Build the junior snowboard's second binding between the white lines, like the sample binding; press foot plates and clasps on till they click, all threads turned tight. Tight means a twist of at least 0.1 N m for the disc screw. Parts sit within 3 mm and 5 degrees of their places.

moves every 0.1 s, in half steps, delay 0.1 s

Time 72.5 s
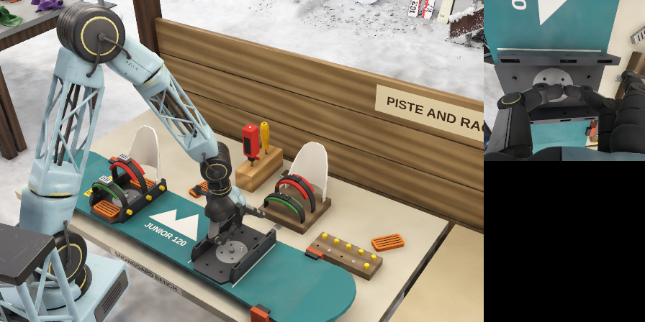C536 R474788556507599508563489577001t500486657i530608669m500510661r470613667e414620531

R504510508
R505512509
R505512509t500501500m500496498
R505512506
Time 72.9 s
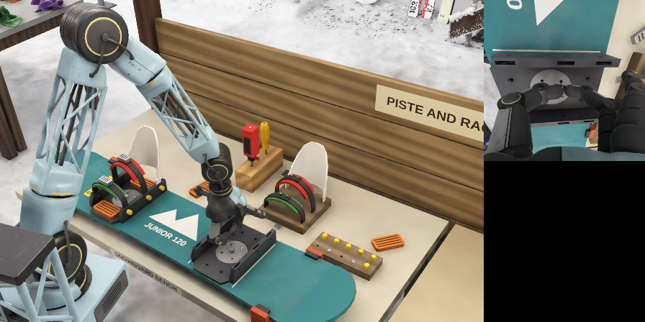C536 R475790557507599508563489577001t500486657i530608669m500510661r470613667e416621533

R503510502
R501508498
R501506498
R501504498
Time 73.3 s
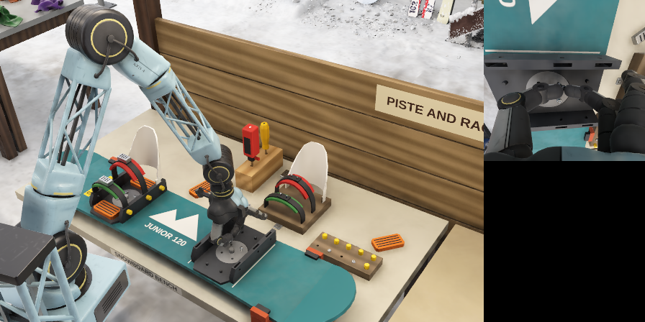C536 R475792558507599508562489577001t500486657i530608669m500510661r470613667e418623534

R501504498
R498504499
hold
hold
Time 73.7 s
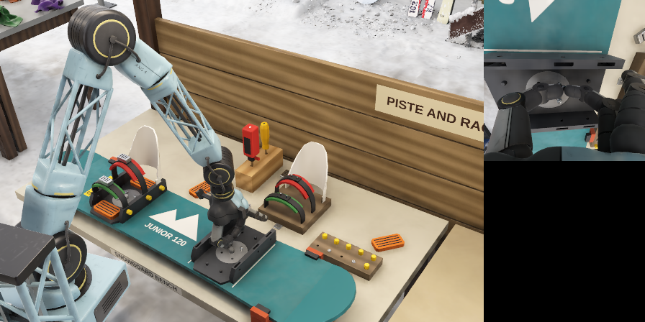C536 R476793558507599508563489577001t500486657i530608669m500510661r470613667e419623534

hold
R500500500
R500502500
R498504499
R498504496
R496502495
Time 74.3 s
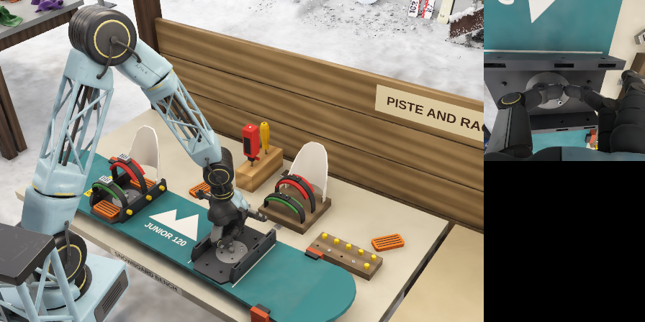C536 R475794558507599508563489577001t500486657i530608669m500510661r470613667e419623534

R496500495
R496500495
R495500494
R496502495
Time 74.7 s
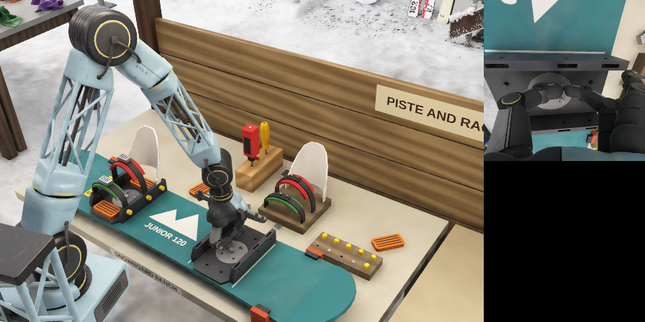C536 R475794557507599508562489577001t500485657i530608669m500510661r470613667e419623534

R496502495
hold
R498502499
hold
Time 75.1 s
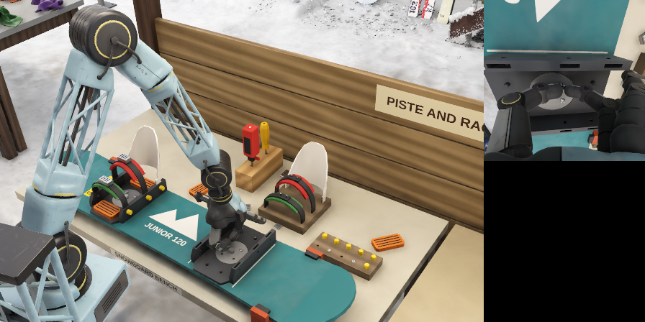C536 R474795556507599508563489577002t500485658i530608669m500510661r470613667e420623533

R500502500
hold
hold
R502500501
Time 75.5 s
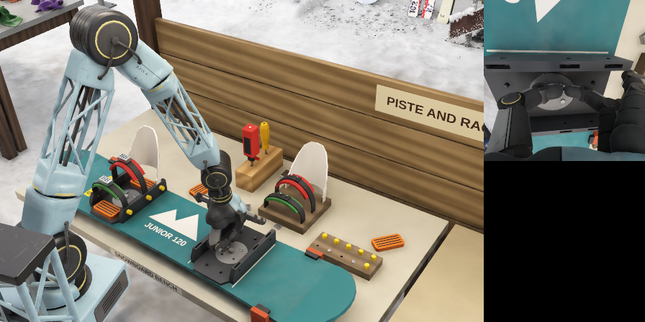C536 R474795556507599508563489577002t500485658i530608669m500510661r470613667e420623533

R503500502
R505500504
R505500504
R505500504
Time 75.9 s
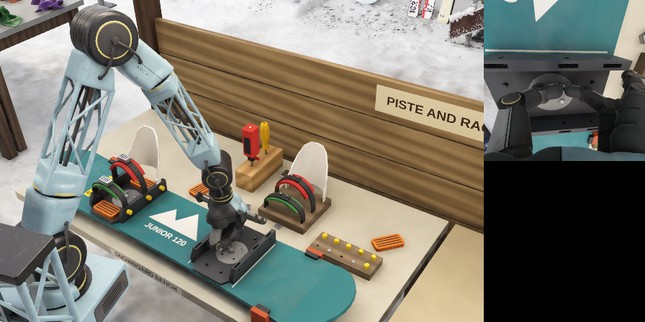C536 R475795556507599508563489577002t500485657i530608669m500510661r470613667e420624534

hold
hold
R503500500t500501500m500495497
hold
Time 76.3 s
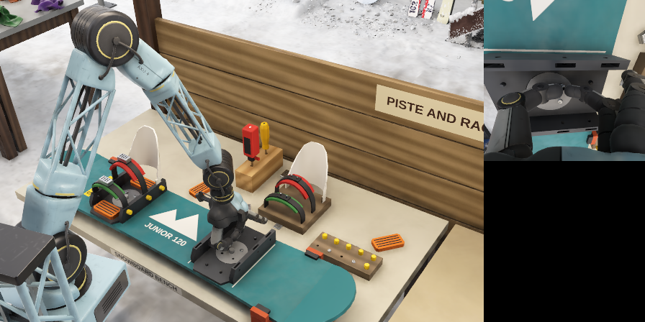C536 R475795557507599508563489577001t500485657i530608669m500510661r470613667e420624534

hold
hold
hold
R499500502
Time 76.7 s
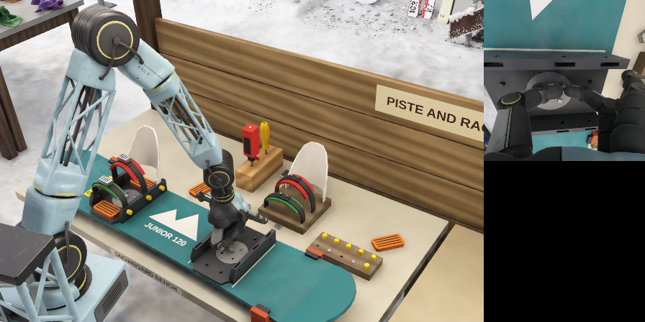C536 R476795557507599508563489577001t500485657i530608669m500510661r470613667e420624534

R500500503
hold
R503502502
R503504502
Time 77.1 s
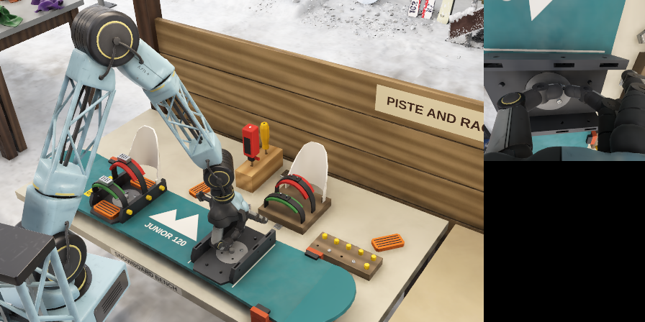C536 R476795557507599508563489577001t500485657i530608669m500510661r470613667e420624534

R500504503
R499506502
hold
hold
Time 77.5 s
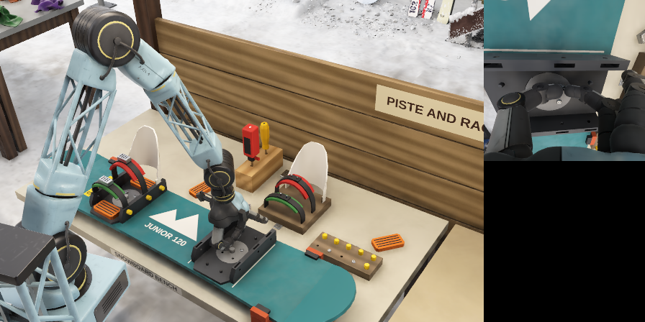C536 R476795557507599508563489577001t500485657i530608669m500510661r470613667e421624535

hold
R500504500
hold
hold
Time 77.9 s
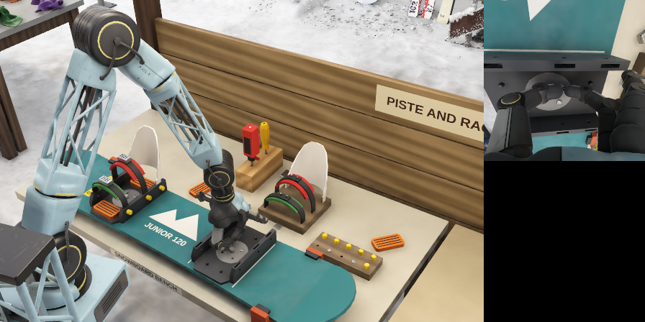C536 R476795557507599508563489577001t500485657i530608669m500510660r470613667e421624535

R498502499
hold
R497500498
R497500498t500501500m500496497
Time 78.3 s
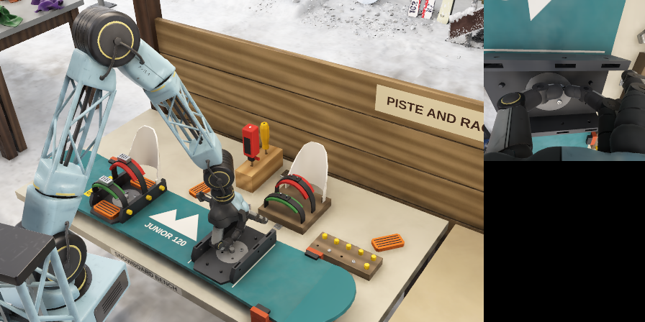C536 R476795557507599508563489577001t500485657i530608669m500510660r470613667e421624534

R497500498t500501500m500499499r500501500
Rt500500499m500501500
Rt500499500
Rt500498500m500501500r500500501
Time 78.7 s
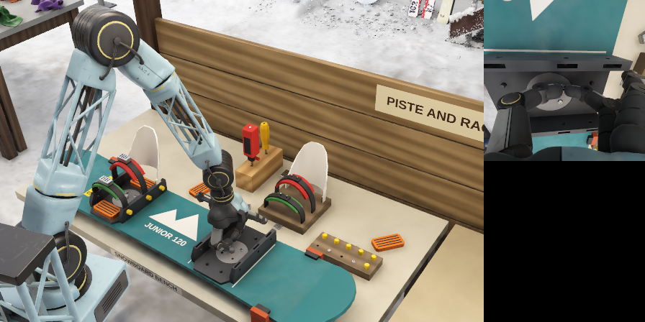C536 R475795557507599508563489577002t500485657i530608669m500510661r470613667e421624534

Rt500498500m500502500r500501500
Rt500496500m500504500
Rt500493500i500507495m500509499r500505496
Rt500493500i500512492r500508494
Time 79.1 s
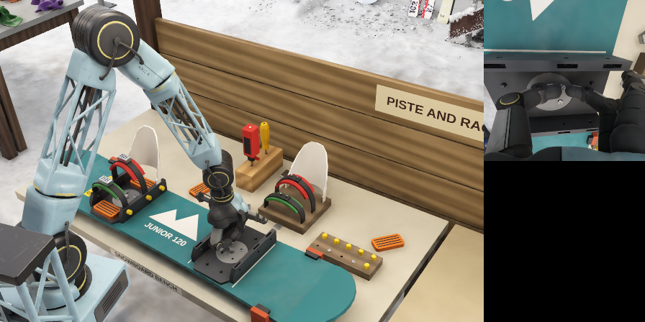C536 R475795557507599508563489577006t500483657i530608669m500512661r470613666e421624534

Ri500512491m500506500r500509493
Rt500498500i500510493r500507494
Ri500504496
R500498500i500503497m500501500
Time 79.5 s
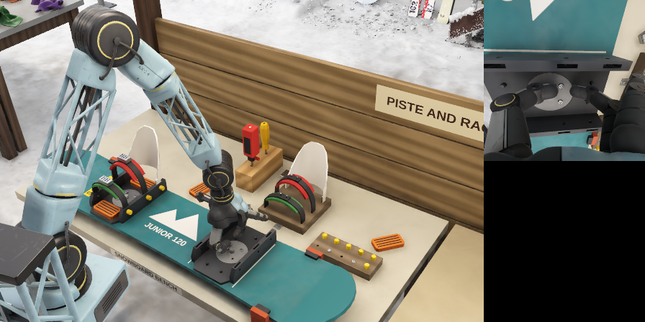C536 R475795557507599508563489577020t500477657i530619662m500520660r470622660e421624534

R500496500i500505496
R500490500r500501499
R500480500i500505496
R500472500i500505496
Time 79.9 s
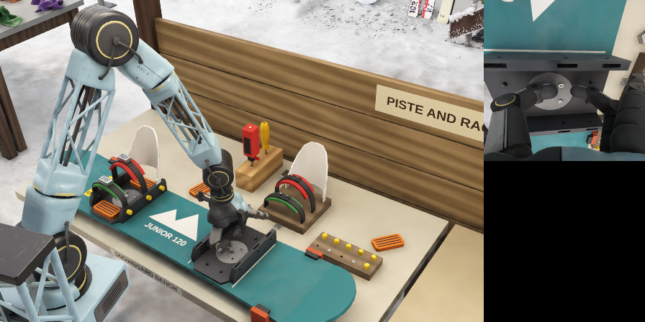C536 R475795557507599508563489577021t500477657i530620661m500521660r470624658e420624534

R501468498i500503497
R500472500r500502498e471490498
R500480500e479494501
R499490502i500503497e489496501
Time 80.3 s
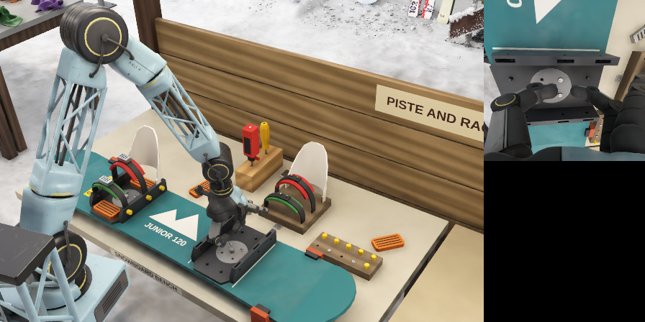C536 R475789557507599509563489577021t500477657i530623659m500521660r470623658e415621532

R501496498e497500500
hold
hold
hold
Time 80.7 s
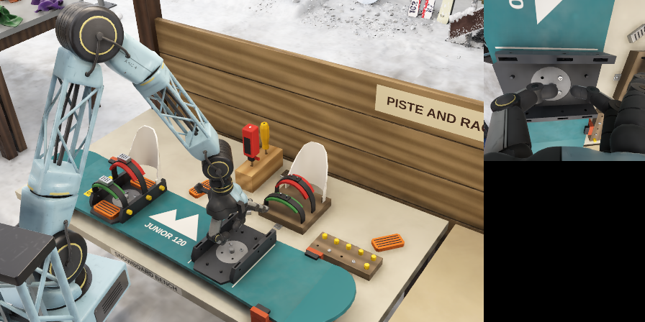C536 R475787557507599508563489577021t500477657i530622659m500521660r470623659e413620532

hold
R510496500500494500500t500503501i500503498m500497500r500502498
R523492500499486502500t500502500i500501499m500497499r500501499
R544486499499472502500t500501501i500502498m500499500r500502498
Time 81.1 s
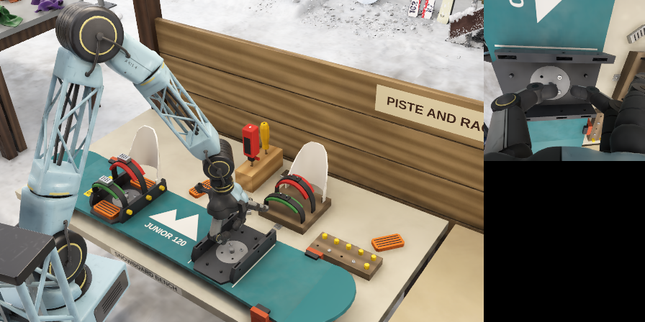C536 R476787557507599508560489579019t500478658i530623658m500520660r470622659e413620532

R562484498499460502500t500501500m500499500
R584478497499446502500t500502499i500497503m500497499r500500499
R599478496499436502500t500500499i500501499m500499500r500503497
R608486495499430502500t500502499i500497502m500497499r500502499
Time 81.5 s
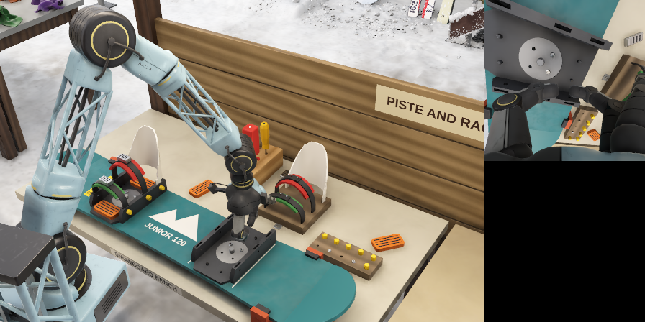C536 R490783556503600508533491594015t500479658i530623658m500517660r470620661e420622530

R609494496500430500500t500501501i500501498m500501501r500505496
R611504497500430500500i500504496r500505496
R611512497498430499500t500500501i500505496
R609522496498430499500m500501500r500501499
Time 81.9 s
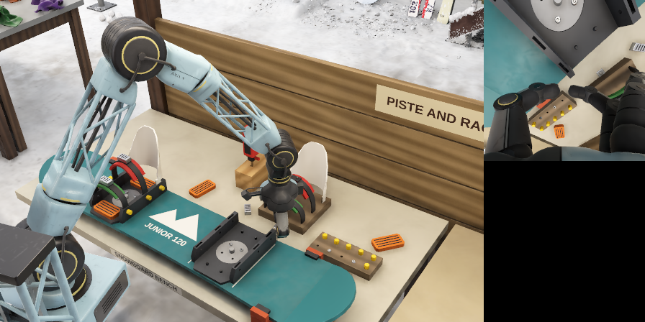C536 R512782556498600507483492598014t500480658i530620661m500517660r470625657e436628526

R608526498500430497500i500505496
R602536498500434497500i500502498r500502498e581564494
R594546497500438497500e576568496
R575552498500450497500i500501499e568564497
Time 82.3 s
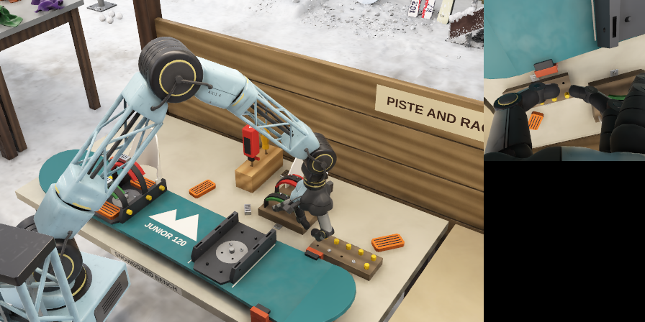C536 R534788555496600504439494579015t500480658i530623658m500518660r470623659e454641525

R557548498501462498500
R536540500501478498500i500503497
R517532501500488497500
R504518501
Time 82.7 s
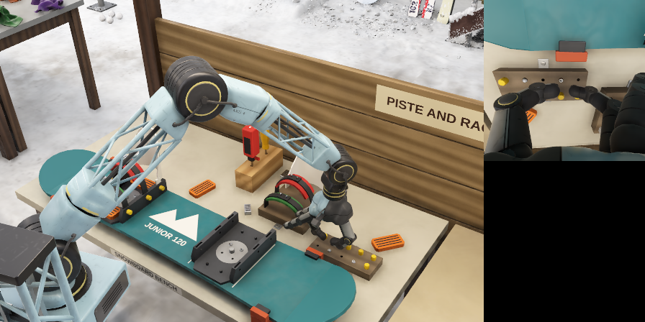C536 R544797555495600503423494563015t500480658i530623659m500518660r470623658e466652524

R502506501
R500502500
hold
hold
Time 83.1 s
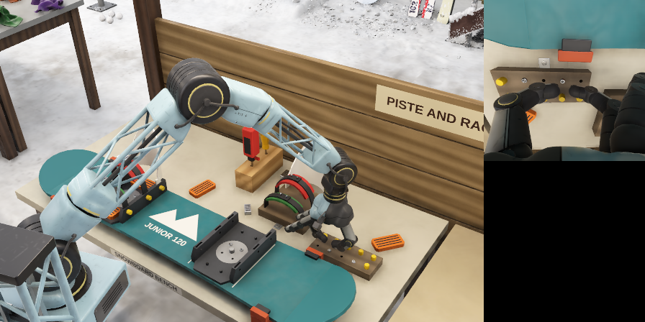C536 R545800555496600503421495562015t500480658i530622659m500518660r470623658e467654524

hold
hold
R500508500
R500518500
R498530499
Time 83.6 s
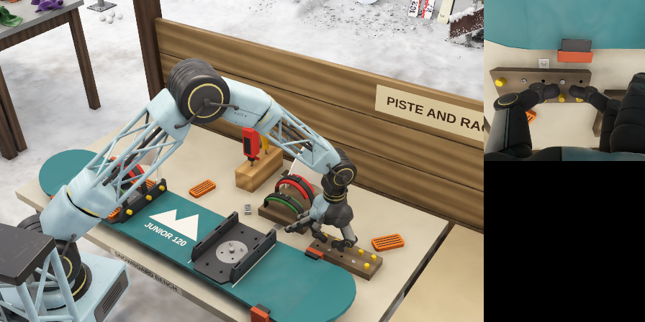C536 R545800555496600503421495562015t500480658i530622659m500518660r470623658e467654524

R498532499
R499524502
R499514502
hold
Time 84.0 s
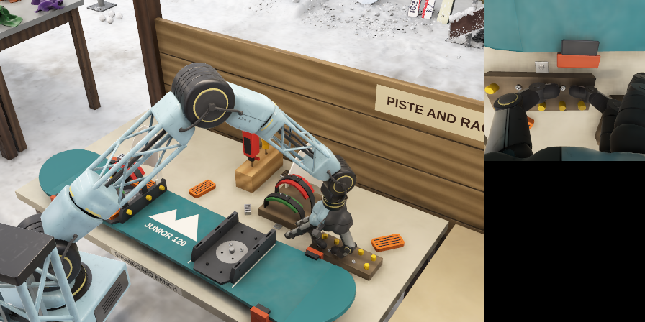C536 R545806555496600503421495562014t500480658i530622659m500518660r470623658e469657525

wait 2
R497502500t500501501i500502498m500498500r500502498
Rt500504501m500495500
hold
Rt500504500i500503497m500495500r500502498
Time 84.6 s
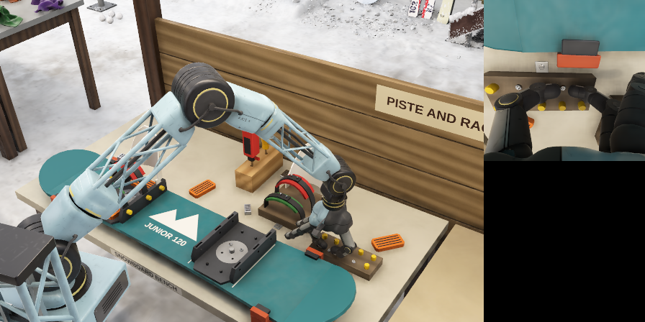C536 R545806555496600503421495562010t500482658i530621660m500515660r470623659e469657525

R500502500t500504500m500495500
Rm500495500
Rt500498500m500498500
Rt500500499i500503497m500497498r500502498
Ri500499500r500498501
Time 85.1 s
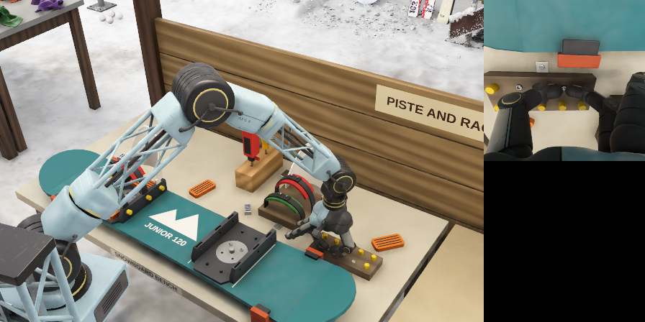C536 R545806555496600503421495562004t500485658i530621661m500512661r470622660e469657525

Rt500502499i500498502m500496498r500497503
Ri500498502r500497503
R499498502i500499500r500498501
R499496502
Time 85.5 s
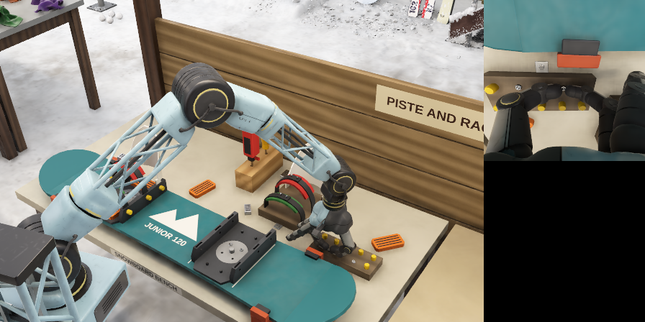C536 R545806555496600503421495562004t500484657i530617664m500511660r470618663e469657525

R500490500i500499501r500499501
R498484499i500494504
R500476500
R500474500i500497502m500497499
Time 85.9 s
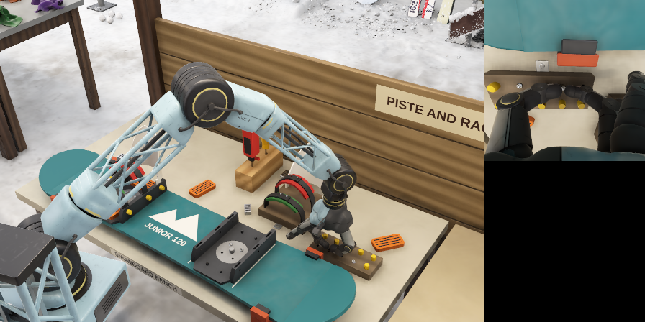C536 R545804555496600503421495562003t500484658i530615665m500510660r470614666e469656524

R500476500i500497501
R500484500
R500492500
hold
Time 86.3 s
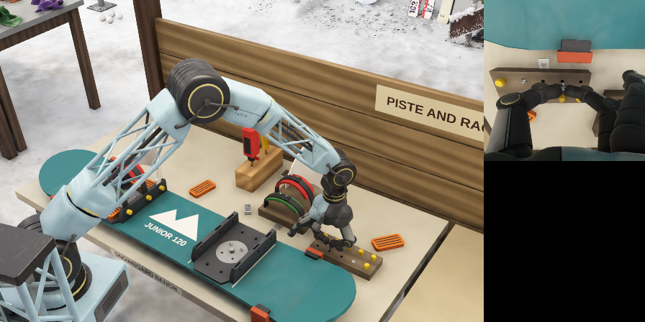C536 R545800555496600503421495562003t500484658i530609669m500510660r470616665e467654524

hold
R493490499500502500500
R486478499500508500500
R470464497500518500500
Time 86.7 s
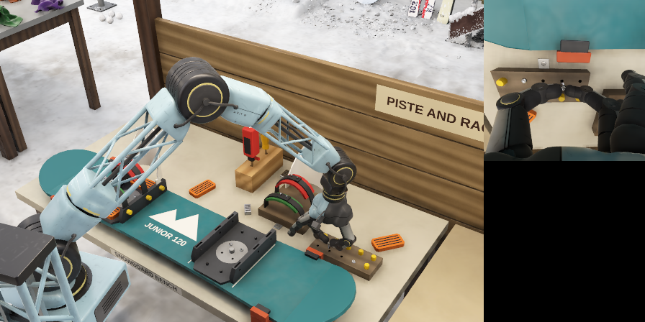C536 R544798555496600503422495562003t500484658i530608669m500510660r470616665e466653524

R452456496502528501500
R431448495502540501500
R415444492502550501500e421430507
R399448493502560501500
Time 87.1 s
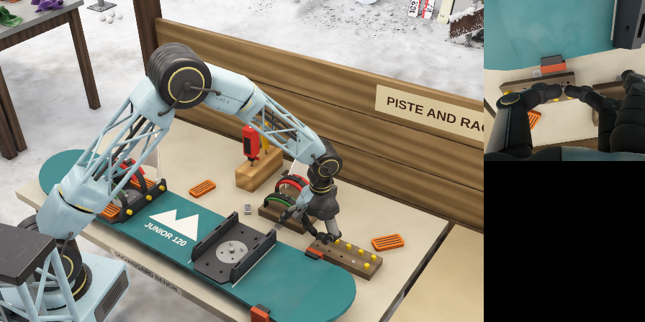C536 R536791554496600505435494575003t500484658i530608669m500510660r470616665e458644523

R391456491500566503500
R387464489500568503500
R387470489500568503500
R386480490502568501500
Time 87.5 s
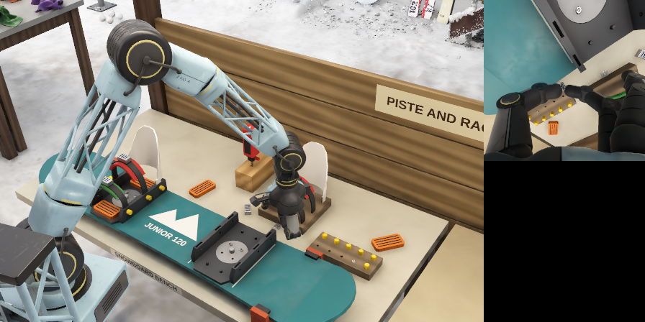C536 R512781552499600508480492598003t500484658i530608669m500510660r470616665e439629524

R386490490502566501500
R386504490502566501500
R388514491502566501500
R395524492500562500500
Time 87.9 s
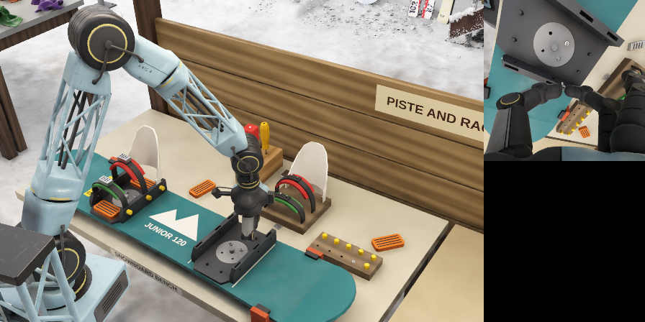C536 R488780550503600509528490596003t500484658i530608669m500510660r470616665e421620522

R405528492500556500500
R425528495500544500500
R445526496502532501500
R470522497500518503500
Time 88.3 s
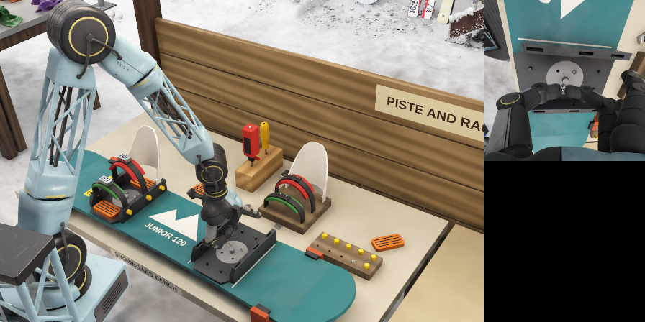C536 R471785548507599508560489579003t500484658i530608669m500510660r470616665e412616524

R486516499499508502500
R496510502
R497506500500500500500
hold
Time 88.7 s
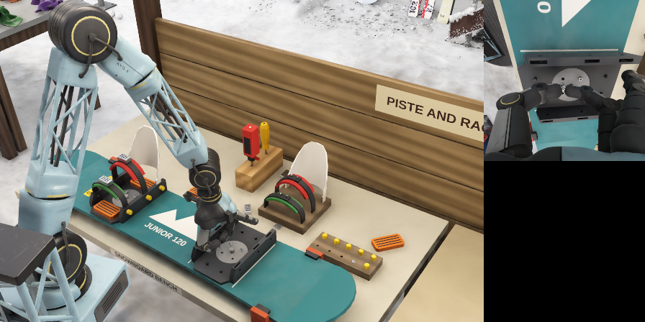C536 R468788548507599508565490575003t500484658i530608669m500510660r470616665e412617526

R501500498
hold
hold
R502504501
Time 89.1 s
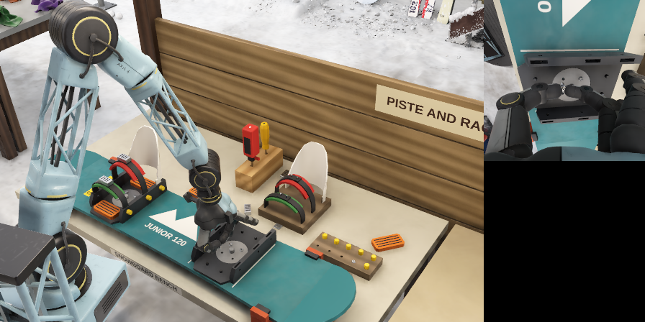C536 R468788548507599508565490575003t500484658i530608669m500510660r470616665e412617525

R500510503
R502516504
R500518503
R502518501
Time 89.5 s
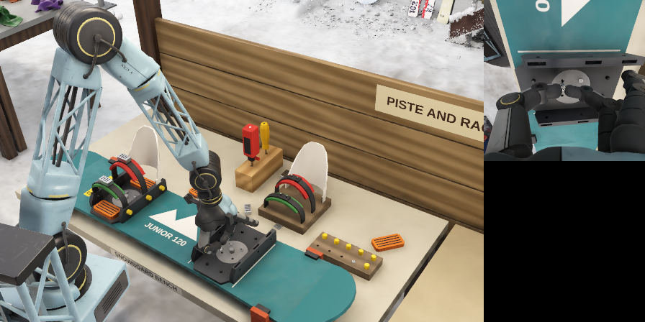C536 R468791548507599508565490575003t500484658i530608669m500510660r470616665e414618527

R500516500
R500510500
R500506500
hold
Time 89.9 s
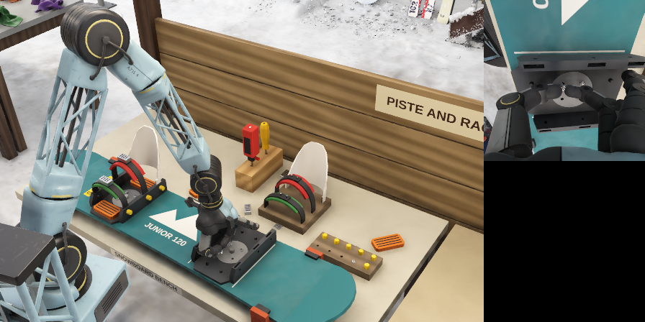C536 R468793548507599508565490575003t500484658i530608669m500510660r470616665e417620528

R500502500
hold
hold
R500502500
R500504500
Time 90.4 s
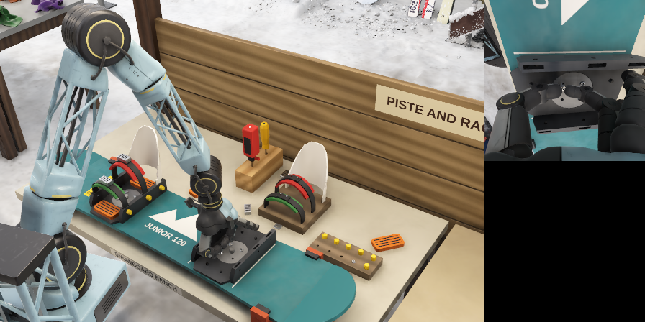C536 R468794549507599508565490575003t500484658i530608669m500510660r470616665e418620528

R500508500
R501508498
R501508498
R500506500
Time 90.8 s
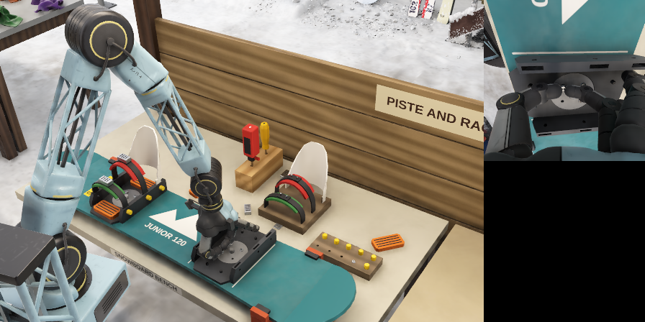C536 R468795548507599508565490575003t500484658i530608669m500510660r470616665e419621528

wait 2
Rt500501500m500498499
Rt500500501m500499500
Rt500499500m500501500
hold
Rt500498500m500502500
Rt500497500m500502500
Rt500493501i500501499m500506500
Rt500493501i500509495m500507500r500505496
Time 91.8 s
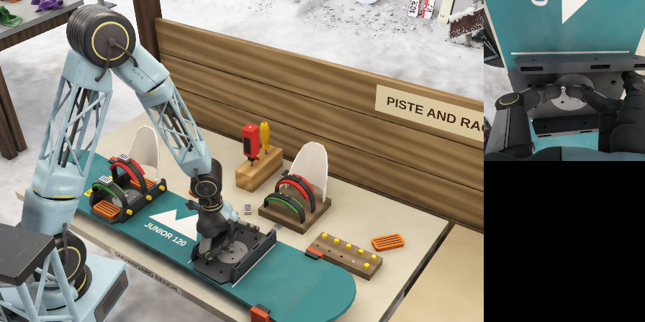C536 R468796548507599508565490575007t500482657i530608669m500512660r470616665e420621528

Rt500497501i500510493r500506495
Rt500501500i500511492r500506495
Rt500502500i500508493r500505495
Rt500501500i500507495r500504496
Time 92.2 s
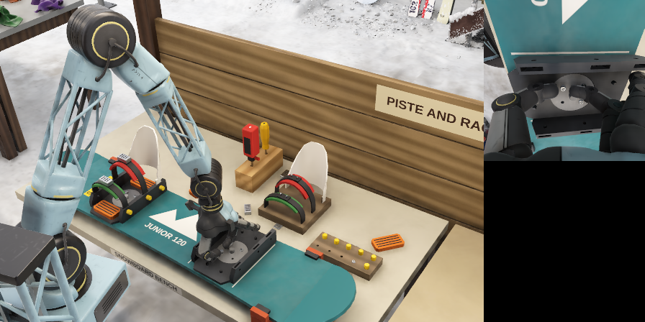C536 R468796548507599508565490575017t500478658i530619662m500519660r470621661e420621528

R500496500r500504496
R500490500i500502498r500503497
R504484501r500503497
R513476503499500502500r500503497e477494507
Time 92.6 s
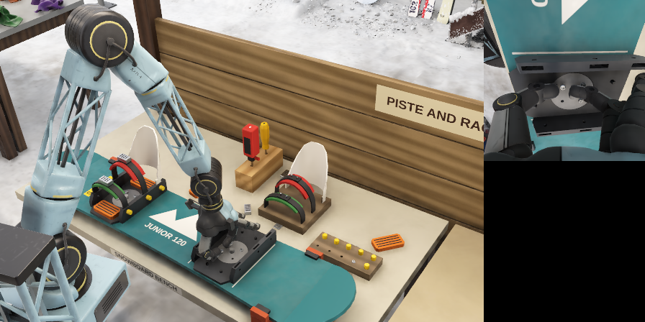C536 R468795548507599508565490575016t500479658i530624658m500519660r470620661e419621528

R526474505498500503500r500503497
R538476509495500504500r500503497
R544484509495500504500r500503497
R539490508495500504500r500503497
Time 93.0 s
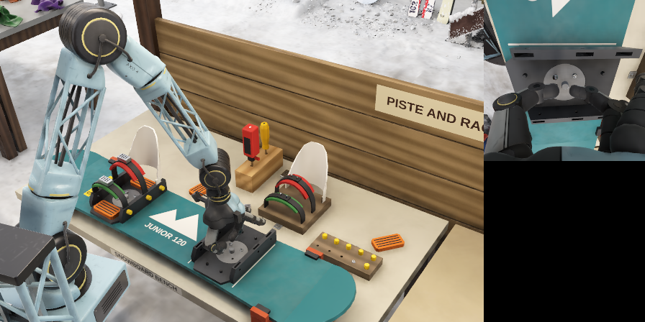C536 R474790550505600506565492576016t500479658i530624657m500519660r470617663e416620530

R526498505
R513502503r500505496
Rr500506495
R500502500
